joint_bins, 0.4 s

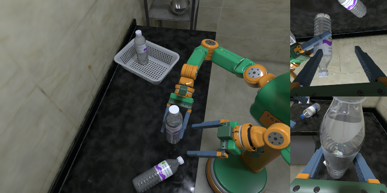R joints 59 83 -42 120 -82 47 -2, 442 -183 226, 68 53 -51, 61 -79 -1, 57. L joints 119 18 -83 102 -97 60 -131, 415 -100 299, 55 -57 -61, 72 70 0, 80. Torso joints 733. Camera 603 63 906, -19 -53 -83, -87 48 -11

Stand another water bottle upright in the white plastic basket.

121 183 124 153 105 101 182 143 128 128 128 128 128 128 128 255 128
